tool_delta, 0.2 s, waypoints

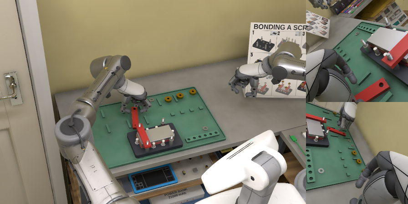R 375 1052 1151, 0 100 0, -90 0 44, 11, tips 16 31 122, 18 70 124, 7 47 80, -11 43 71. L -10 1159 1145, 1 100 -1, -99 1 -10, 19, tips 16 -26 122, 17 -76 124, 7 -47 80, -11 -43 71. Base. Camera 2049, 3 69 72, 100 -5 0

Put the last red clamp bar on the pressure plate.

R500500500500500500501t500501500i500500500m499500500r500500500 L500500506499499500501t500500500i500499500r500500499 B500500500
